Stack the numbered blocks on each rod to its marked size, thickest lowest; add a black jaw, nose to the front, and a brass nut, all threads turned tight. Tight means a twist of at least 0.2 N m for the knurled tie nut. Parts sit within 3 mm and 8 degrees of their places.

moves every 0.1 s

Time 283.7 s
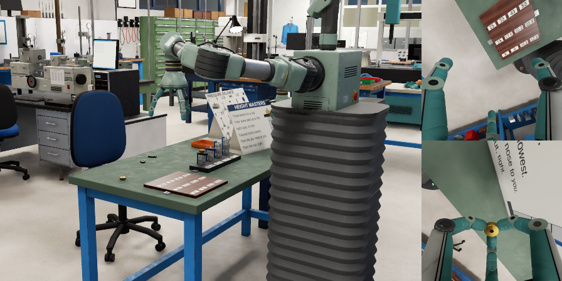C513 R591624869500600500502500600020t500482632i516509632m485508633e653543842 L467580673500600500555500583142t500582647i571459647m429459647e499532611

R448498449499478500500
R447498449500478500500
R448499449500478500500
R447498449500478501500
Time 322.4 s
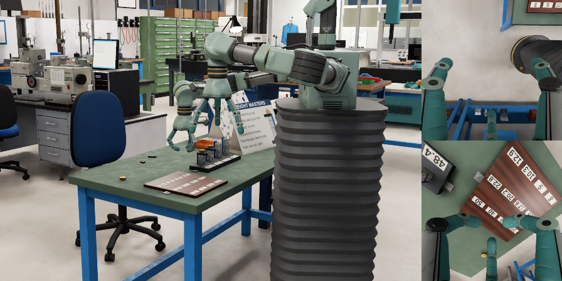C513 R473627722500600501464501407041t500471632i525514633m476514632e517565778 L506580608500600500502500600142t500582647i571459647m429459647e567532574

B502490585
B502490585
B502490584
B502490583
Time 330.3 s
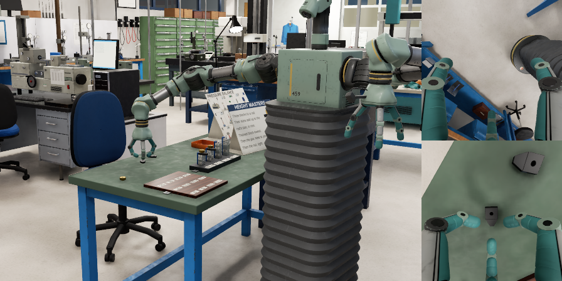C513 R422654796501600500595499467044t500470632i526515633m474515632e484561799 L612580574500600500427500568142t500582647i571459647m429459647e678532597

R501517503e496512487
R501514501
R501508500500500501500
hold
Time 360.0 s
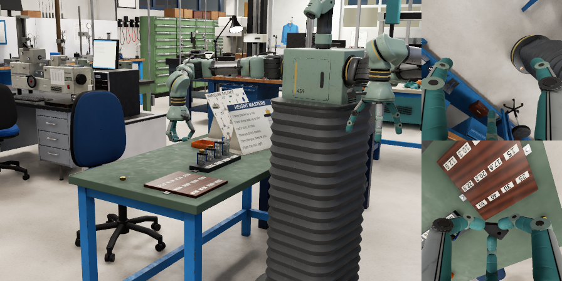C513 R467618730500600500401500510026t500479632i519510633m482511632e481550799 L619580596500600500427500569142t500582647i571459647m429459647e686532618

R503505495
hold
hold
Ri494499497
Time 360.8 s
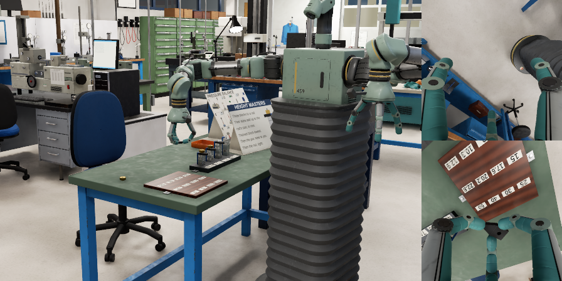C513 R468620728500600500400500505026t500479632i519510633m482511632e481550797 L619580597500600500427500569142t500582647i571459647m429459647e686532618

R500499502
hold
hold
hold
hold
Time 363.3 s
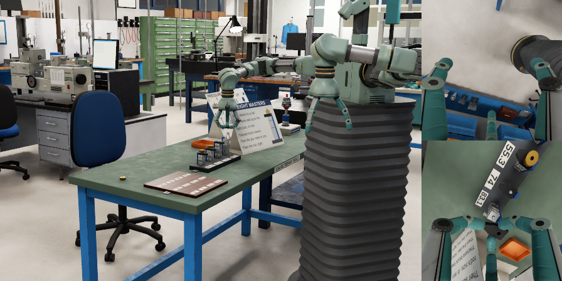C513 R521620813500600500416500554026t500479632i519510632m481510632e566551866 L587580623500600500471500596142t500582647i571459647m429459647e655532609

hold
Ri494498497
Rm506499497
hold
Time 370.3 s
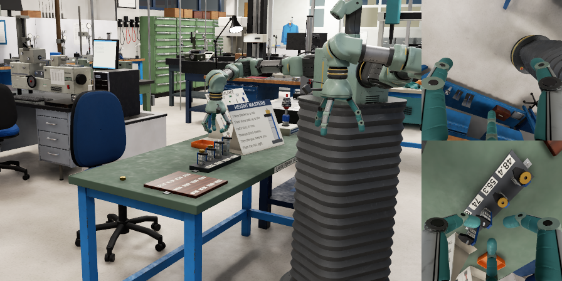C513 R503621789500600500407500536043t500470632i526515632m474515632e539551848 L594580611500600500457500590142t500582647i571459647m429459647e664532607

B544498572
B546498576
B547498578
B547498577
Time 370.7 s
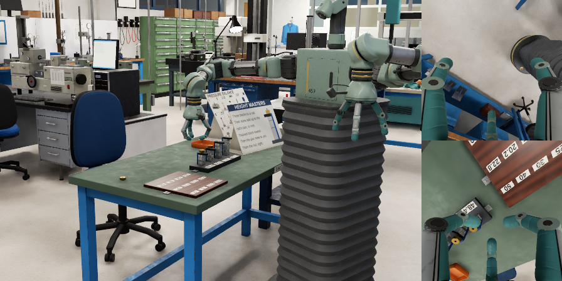C513 R480621748500600500401500514043t500470632i526515632m474515632e502551814 L609580594500600500438500578142t500582647i571459647m429459647e678532606

B545498574
B542498569
B538498563
B533498554
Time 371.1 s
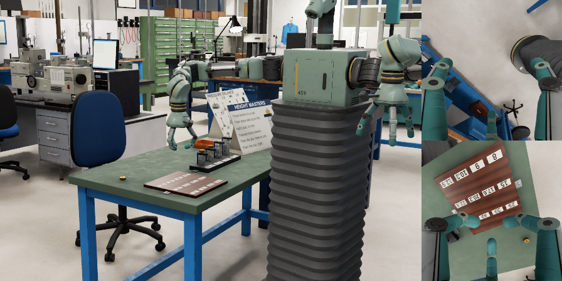C513 R468621706500600500400500494043t500470632i526515632m474515632e475551776 L625580582500600500423500564142t500582647i571459647m429459647e691532609

B526498543
B519498531
B511499519
hold
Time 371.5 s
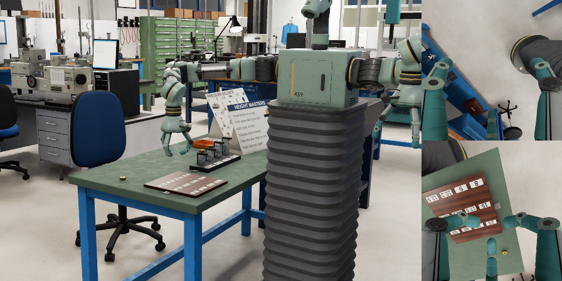C513 R465621685500600500401500484043t500470632i526515632m474515632e466551756 L635580578500600500417500556142t500582647i571459647m429459647e697532611

hold
hold
hold
hold
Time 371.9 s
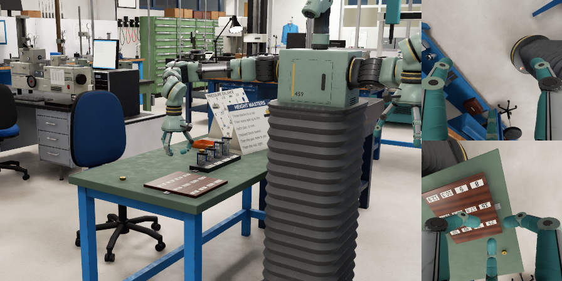C513 R466621685500600500401500484043t500470632i526515632m474515632e466551755 L635580579500600500417500556142t500582647i571459647m429459647e697532611

hold
hold
hold
hold
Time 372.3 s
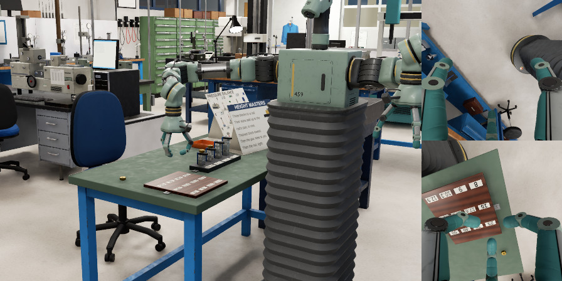C513 R465621685500600500401500483043t500470632i526515632m474515632e466551755 L635580578500600500417500556142t500582647i571459647m429459647e697532610

R495501506500502500500t500499500
R488505511500503500500t500499500i497498499m503498499
R477510519500506500500t500501500i499500500m501499500
R469513525500508500500t500499500i498499499m502499500
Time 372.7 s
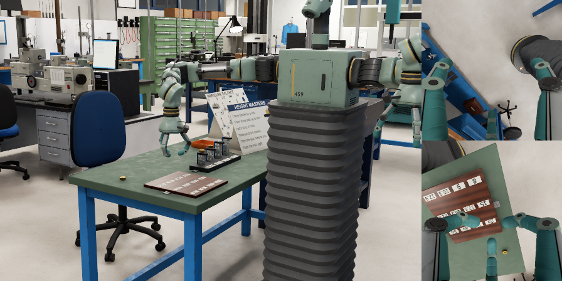C513 R462623687500600500401500486041t500470632i524514632m476514632e466551757 L635580578500600500417500556142t500582647i571459647m429459647e697532610

R460517533500511500500t500502499i496498499m504498499 L500499501
R454520539500513500500t500501500i500500501m499500501
R449522543500514500500i501501501
R447523544500514501500m498501501
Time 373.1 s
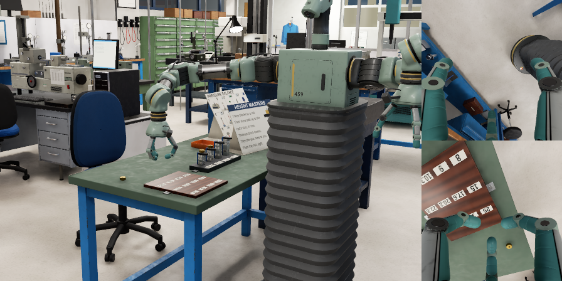C513 R448629698501600500400501499039t500471632i523514632m476513632e467553765 L635580578500600500417500556142t500582647i571459647m429459647e697532610

R446523544500515501500
R447523544500515501500
R447523544500515501500
R448522543500514501500
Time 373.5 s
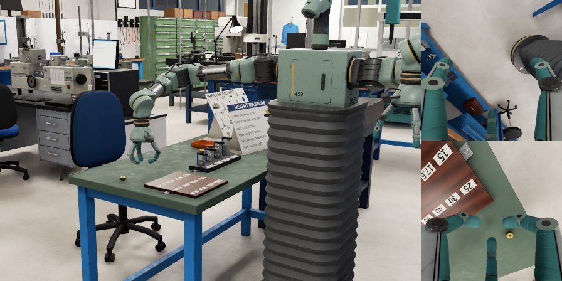C513 R431637712500600500401500516041t500471632i524514632m476514633e468555768 L635580578500600500417500556142t500582647i571459647m429459647e697532610

R451520540500514501500
R455519537500512501500
R463517532500510501500
R470516525500508501500
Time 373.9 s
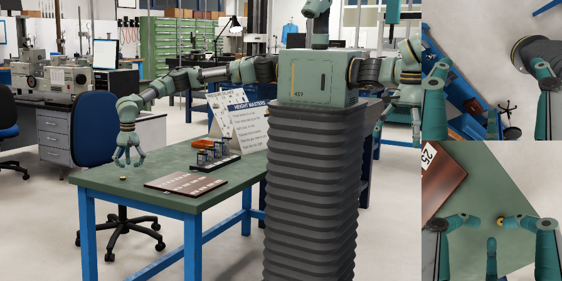C513 R417643723500600500404500529041t500471632i524514632m476514633e468559765 L635580578500600500417500556142t500582647i571459647m429459647e697532610

R480515518500506501500
R488513511
R495509506
R499504502500501500500
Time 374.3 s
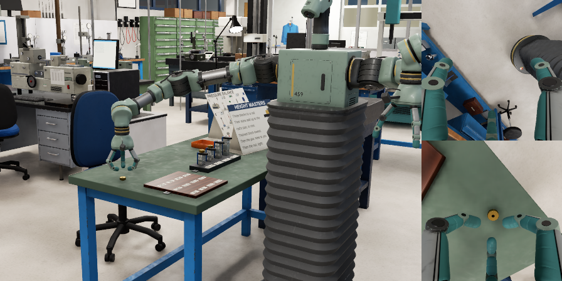C513 R410649729500600500406500535041t500471632i524514632m476514633e468563761 L635580578500600500417500556142t500582647i571459647m429459647e697532610

hold
hold
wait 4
R502498500
hold
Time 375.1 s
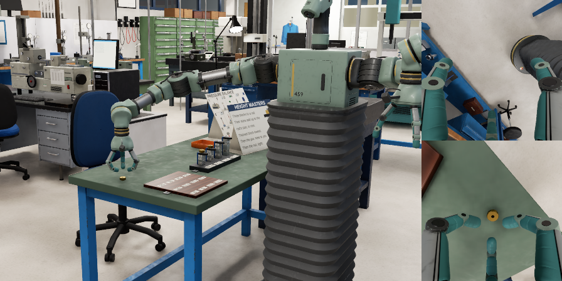C513 R410649729500600500406500535041t500471632i524514632m476514633e468563760 L635580578500600500417500556142t500582647i571459647m429459647e697532610

hold
hold
R500504498
R500511495
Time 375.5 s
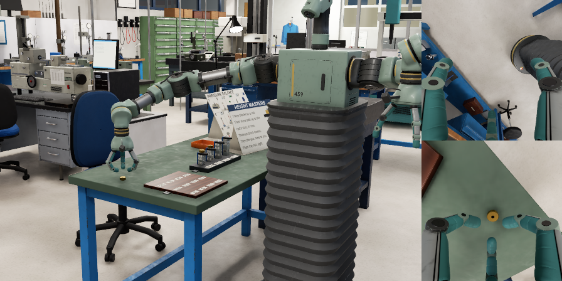C513 R410650729500600500406500535041t500471632i524514632m476514633e468563760 L635580578500600500417500556142t500582647i571459647m429459647e697532610

R500518494
R500520496
R501519499
R501516500
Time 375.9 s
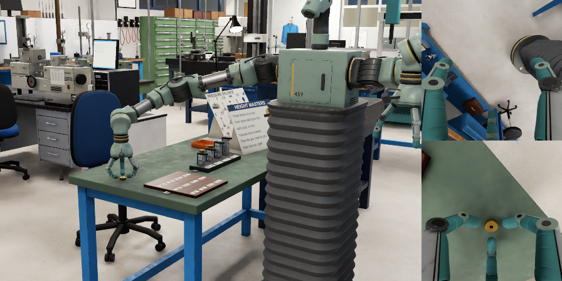C513 R410656727500600500406500535041t500471632i524514632m476514633e468568755 L635580578500600500417500556142t500582647i571459647m429459647e697532610

R502510501
hold
hold
Rt500505500i497498500m504498500
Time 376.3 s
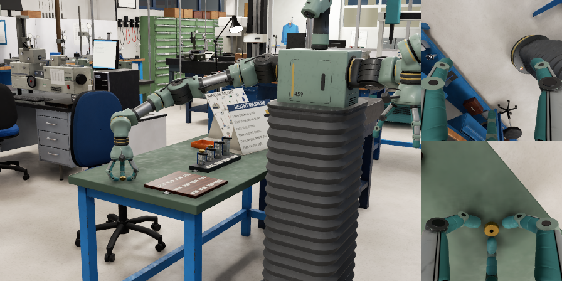C513 R410659727500600500406500535040t500471632i524514632m476514633e469570753 L635580578500600500417500556142t500582647i571459647m429459647e697532610

R501499500t500506500i496497500
Rm504498500
Rt500503500i496497500m504498500
Rt500502500i496498500m504498500
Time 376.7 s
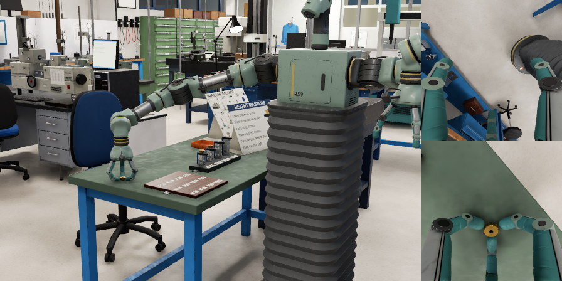C513 R410659727500600500406500535029t500477632i520511633m481511633e469570753 L635580578500600500417500556142t500582647i571459647m429459647e697532610

Rt500503500i496498500m504497500
Rt500503500i496498500m504497500
Rt500504500i496498500m504497500
Rt500504500i496498500m502499500
Rt500500499i499499499m502499499
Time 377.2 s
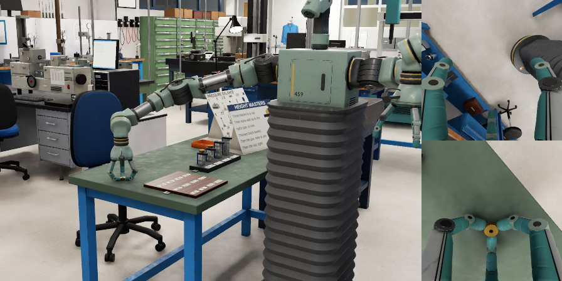C513 R410659727500600500406500535021t500481633i516509633m484509633e469570753 L635580578500600500417500556142t500582647i571459647m429459647e697532610

Rt500501498i496498497m505498497
Ri497498497m504498497
hold
hold
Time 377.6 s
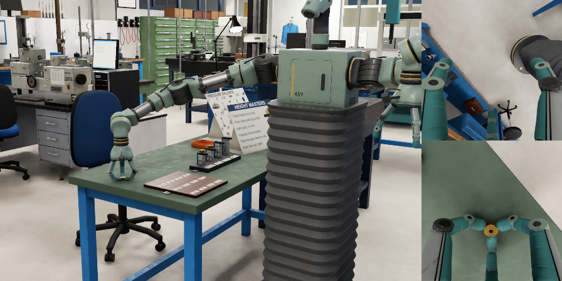C513 R410659727500600500406500535021t500480632i515509632m485509632e469570753 L635580578500600500417500556142t500582647i571459647m429459647e697532610

R502490501
R502480500m502498499
R503468499
R505461496500499500500
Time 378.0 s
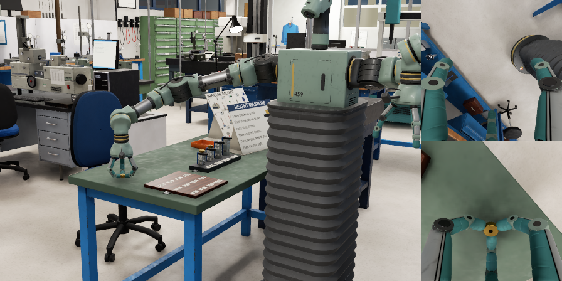C513 R410654727500600500406500535021t500480632i515508632m484508633e468567756 L635580578500600500417500556142t500582647i571459647m429459647e697532610

R511461487500496500500
R517466477500494500500
R526473463500491500500
R533479453500488500500
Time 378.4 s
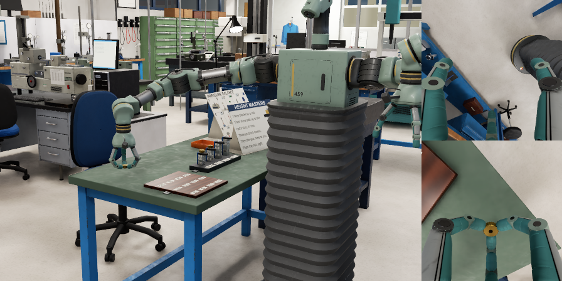C513 R414644721500600500405500530021t500480632i515508632m484508633e467560760 L635580578500600500417500556142t500582647i571459647m429459647e697532610

R538482445500486500500
R541483442500485500500
R542483440500485500500
R542483441500485500500
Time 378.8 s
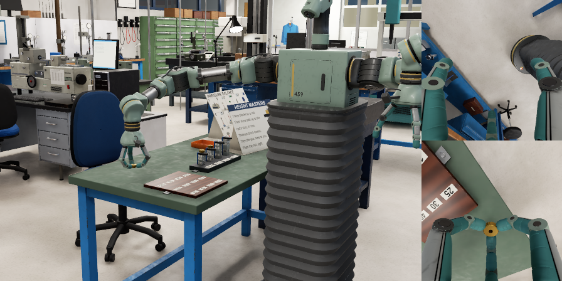C513 R426639703500600500401500514021t500480632i515508632m484508633e466557757 L635580578500600500417500556142t500582647i571459647m429459647e697532610

R542483440499485500500
R542484440500485499500
R542484440500485499500
R542483439500485499500i498499499
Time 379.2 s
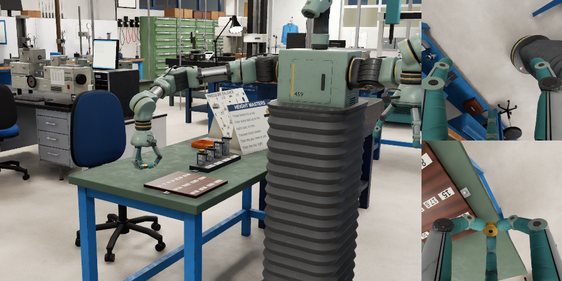C513 R439634683500600500400500497021t500480632i515508632m484508633e466556746 L635580578500600500417500556142t500582647i571459647m429459647e697532610

R541483440500485500500
R541483440499485500500
R542484441499485500500m503499497
R542483440499485500500
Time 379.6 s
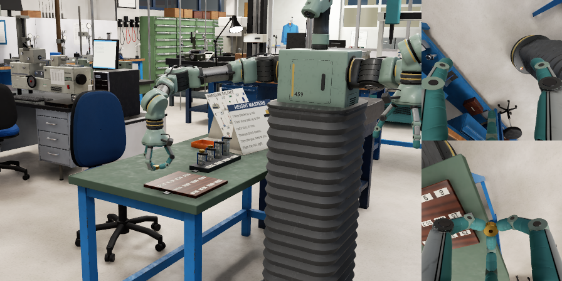C513 R450630666500600500401500483021t500480632i515509632m484508633e467555731 L635580578500600500417500556142t500582647i571459647m429459647e697532610

R542483440500485500500
R541483440500485500500
R541484441500485500500
R541484442500485500500
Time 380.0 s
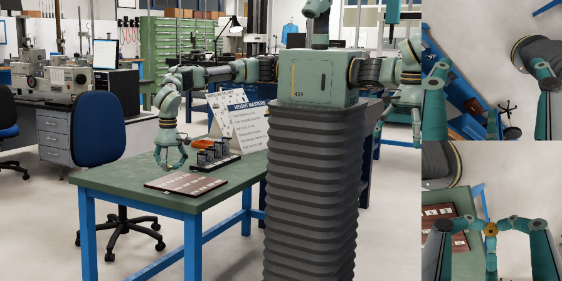C513 R465624644500600500406500465021t500480632i515509632m485508631e472553713 L635580578500600500417500556142t500582647i571459647m429459647e697532611

R538485446500486500500
R535486451499487500500
R529488458499489500500
R524493466499491500500m502498500
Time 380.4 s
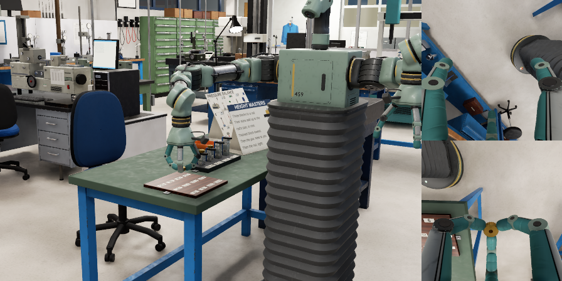C513 R476620627500600500413500451021t500480632i515509632m485508631e480550697 L635580578500600500417500556142t500582647i571459647m429459647e697532611

R517499477499494500500
R511504486499496500500
R505505494
hold
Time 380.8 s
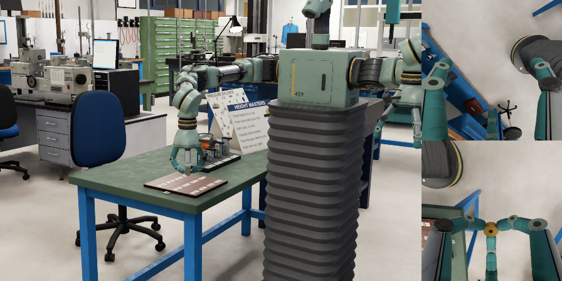C513 R481621620500600500416500446021t500480632i515509632m484508633e484551691 L635580578500600500417500556142t500582647i571459647m429459647e697532611

hold
hold
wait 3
R500499503
Rm503499498
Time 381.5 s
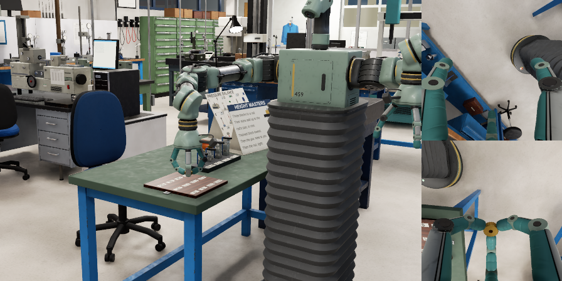C513 R481621620500600499416500446021t500480632i515509632m484508633e484551691 L635580578500600500417500556142t500582647i571459647m429459647e697532611

hold
hold
hold
R500499502501500500500 B498500498
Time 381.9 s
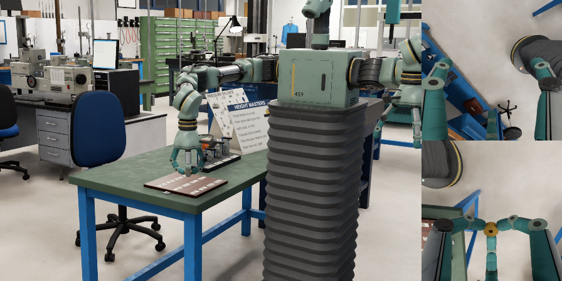C513 R481621620500600499416500446021t500480632i515509632m485508632e484551691 L635580578500600500417500556142t500582647i571459647m429459647e697532611

B494499490
R500498503 B487499479
B479499469
B472499459
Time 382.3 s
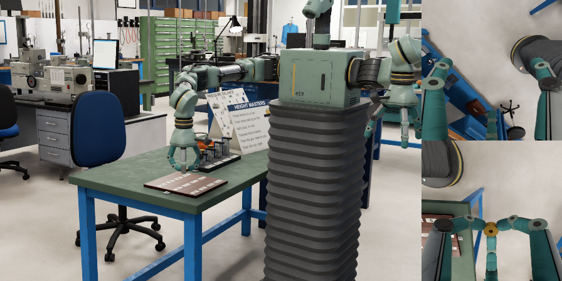C513 R477622635501600501412501452021t500480632i515509632m485508632e485551702 L628581581500600500421500562142t500582647i571459647m429459647e693532610

B467498449
B461498440
B456499434
B453499428
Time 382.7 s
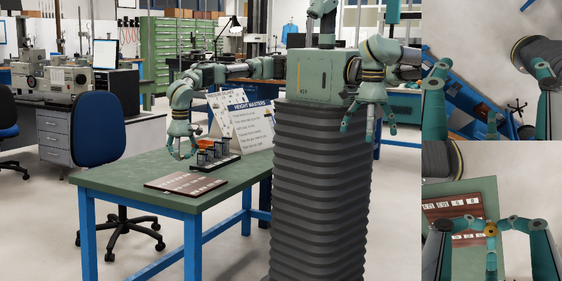C513 R472621675501600500405501469021t500480632i515509632m485508632e492551737 L611580595500600500434500575142t500582647i571459647m429459647e682532611

B451499424
B449499421
B447499420
B447499420
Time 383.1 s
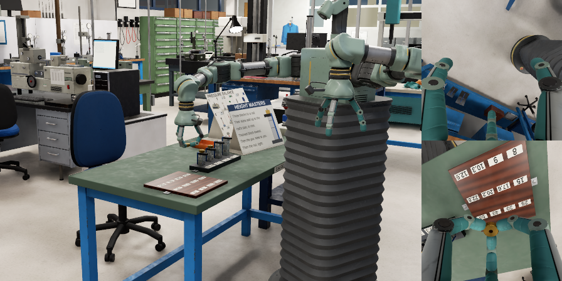C513 R476621719501600500401501489021t500480632i515509632m485508632e511551781 L595580613500600500451500587142t500582647i571459647m429459647e666532614

B449499422
R502498500500500501500 B451499425
R501499499 B454499430
B459499437
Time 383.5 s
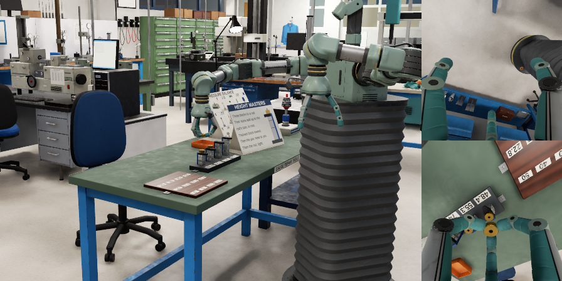C513 R491621766500600500401500512021t500480632i515509632m485508632e538551818 L583580636500600500471500596142t500582647i571459647m429459647e651532622

B464499445
B470499453
B476499462
B482499473
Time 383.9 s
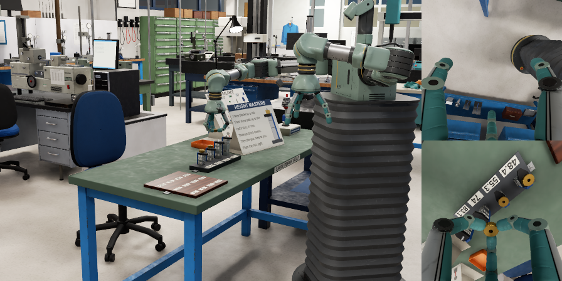C513 R506621796500600500404500527021t500480632i515509632m485508632e559551838 L578580653500600500486500599142t500582647i571459647m429459647e643532627

B489499484
hold
hold
hold
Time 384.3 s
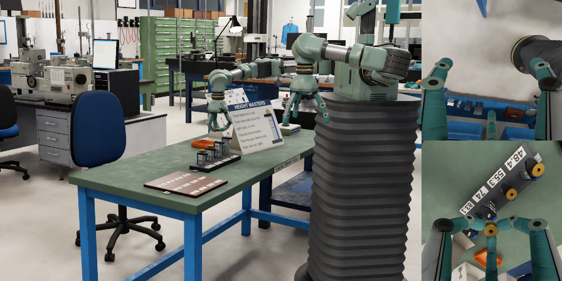C513 R508621799500600500404500529021t500480632i515509632m485508632e564551842 L577581654500600500488500599142t500582647i571459647m429459647e642532629

hold
hold
hold
hold
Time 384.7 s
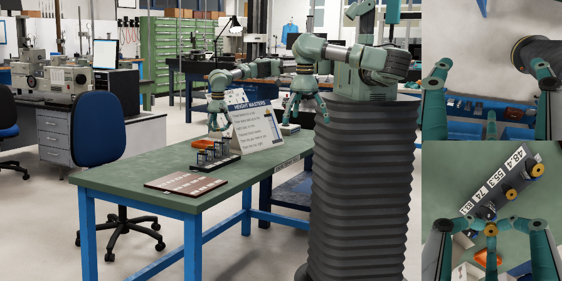C513 R509621799500600500404500529021t500480632i515509632m485508632e564551842 L577580654500600500488500599142t500582647i571459647m429459647e642532629

hold
hold
R501493501
R502487502500499500500
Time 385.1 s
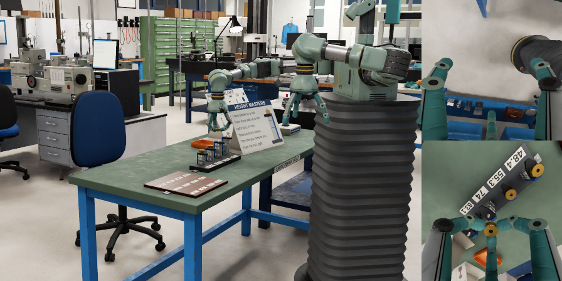C513 R508621799500600500404500529021t500480632i515509632m485508632e564551842 L577581654500600500488500599142t500582647i571459647m429459647e642532629

R502485502500497500500
R503489502500494500500
R503502502500489500500
R503515503500486500500
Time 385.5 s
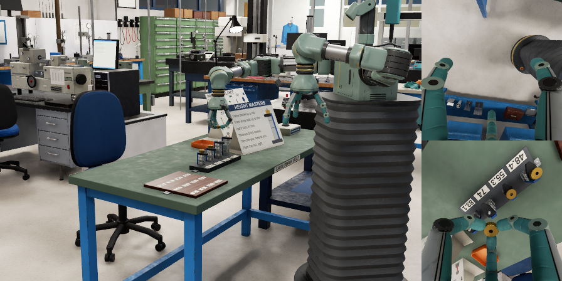C513 R509618799500600500402500521021t500480632i515509632m485508632e564549843 L577580654500600500488500599142t500582647i571459647m429459647e642532629

R503525503500485500500
R503528502500486500500
R503524502499490500500
R503519501499493500500
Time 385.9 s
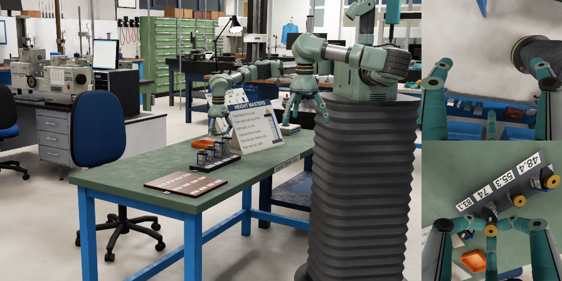C513 R509626800500600500400500508021t500480632i515509632m485508632e564553842 L577580654500600500488500599142t500582647i571459647m429459647e642532629

Rm502497498
R502505501
hold
hold
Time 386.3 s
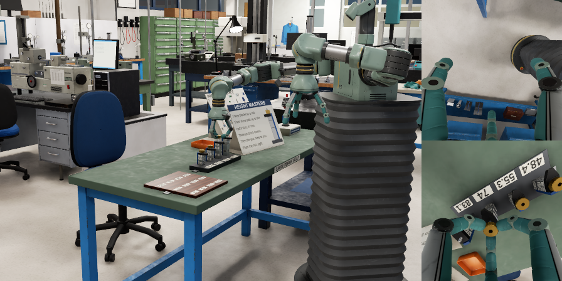C513 R509629800500600500400500505021t500480632i515509632m484507632e565555842 L577580654500600500488500599142t500582647i571459647m429459647e642532629

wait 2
R502501502
R502503502i498498498m503499498
R502504502
R502504501
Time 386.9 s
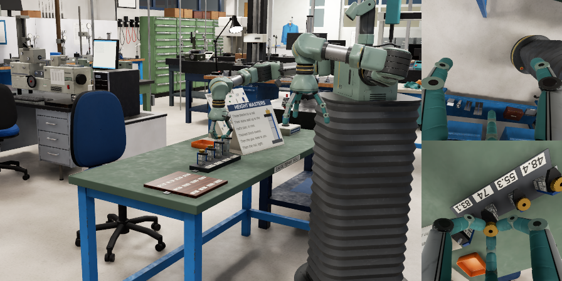C513 R510631800500600500400500505021t500480632i516508632m484508632e565556842 L577580654500600500488500599142t500582647i571459647m429459647e642532629

R502504501i498498499
R502504501
hold
R502501501
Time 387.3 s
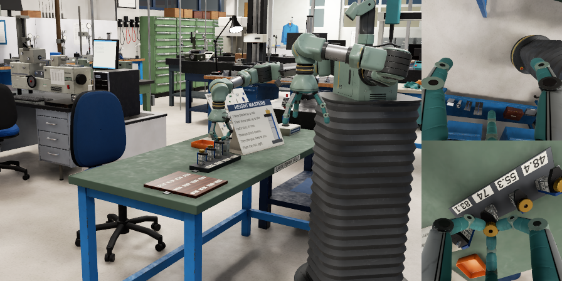C513 R510632800500600500400500505021t500480632i516508632m485508632e565557842 L577580654500600500488500599142t500582647i571459647m429459647e642532629

hold
hold
hold
R502498501500524500500t500503499i496498498m504497498
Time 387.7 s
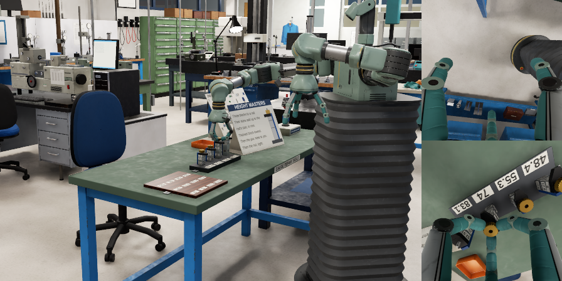C513 R510632800500600500400500505021t500480632i516508632m484508632e565557842 L577580654500600500488500599142t500582647i571459647m429459647e642532629

R503498501500549500500t500505498i494497497m506496497
R503498501500569500500i493496496m507495496
R503498501500576500500t500505497i492496495m508494495
R502498501500578500500t500505497i491495494m508494494e501513496
